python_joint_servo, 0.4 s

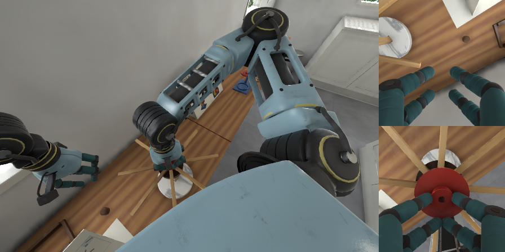R joints 111 34 -105 139 -82 75 29, 274 -71 320, 1 -1 -100, -30 -95 0, 23, tips 18 -19 131, 19 20 131, -19 7 126, -19 -8 126. L joints 81 53 -75 127 -90 99 153, 372 160 341, 0 0 -100, 19 98 0, 20, tips 19 18 131, 19 -18 131, -19 -18 131, -19 18 131. Torso joints 819. Base. Camera 114 -40 739, 48 -33 -81, -56 -83 0
right.servo_j([1.932, 0.587, -1.839, 2.418, -1.423, 1.316, 0.508])
right.gripper.move(0.023)
right.move_thumb(0.018, -0.019, 0.131)
right.move_index(0.019, 0.020, 0.131)
right.move_middle(-0.019, 0.007, 0.126)
right.move_ring(-0.019, -0.008, 0.126)
left.servo_j([1.407, 0.921, -1.310, 2.215, -1.574, 1.736, 2.662])
left.gripper.move(0.020)
left.move_thumb(0.019, 0.018, 0.131)
left.move_index(0.019, -0.018, 0.131)
left.move_middle(-0.019, -0.018, 0.131)
left.move_ring(-0.019, 0.018, 0.131)
torso.move(0.819)
base.move(0.000, 0.000, 0.000)

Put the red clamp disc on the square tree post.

right.servo_j([1.924, 0.577, -1.833, 2.417, -1.416, 1.310, 0.510])
right.gripper.move(0.009)
right.move_thumb(0.018, -0.011, 0.128)
right.move_index(0.019, 0.006, 0.127)
right.move_ring(-0.019, -0.007, 0.126)
left.servo_j([1.407, 0.922, -1.310, 2.216, -1.574, 1.735, 2.661])
left.move_index(0.019, -0.017, 0.131)
left.move_ring(-0.019, 0.017, 0.131)
